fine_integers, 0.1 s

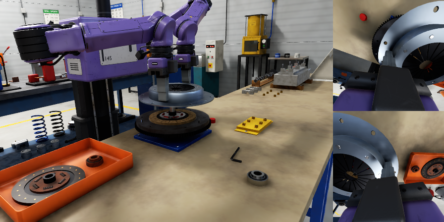R 481 -112 190, 1 -3 -100, 28 -96 3, 0. L 422 88 189, -1 2 -100, 28 -96 -2, 0. Base. Camera 997 -664 361, -65 71 -28, 75 66 -5
48135,-11201,19021,30830,4447,71,0,42185,8777,18871,-30883,-4461,50,0,0,0,0

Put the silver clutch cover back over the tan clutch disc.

44115,-7961,19606,31093,4405,70,30,38606,9770,19557,-31052,-4572,-41,0,-9,0,-1
